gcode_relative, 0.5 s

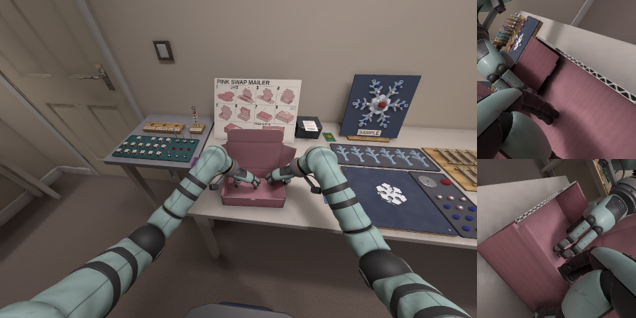R 559 -95 29, 25 -3 -97, 4 100 -2, 29, tips 14 20 104, 18 61 104, 4 62 105. L 543 28 15, 18 0 -98, -4 100 -1, 61, tips 10 -4 105, 16 -78 105, 3 -79 105. Base. Camera 175 9 535, 70 8 -70, 10 -99 -2

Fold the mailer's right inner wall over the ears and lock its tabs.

T1 G91 G1 X-0.2 Y-1.9 Z-8.5 A-3.1 B-11.2 C-0.7 S9.0
T1 M100 (thumb) 0.3 7.1 -1.6
T1 M100 (index) 0.0 -6.1 -0.3
T1 M100 (middle) 0.1 -3.6 -0.6
T2 G91 G1 X0.0 Y0.0 Z0.0 A0.0 B0.0 C0.0 S66.0
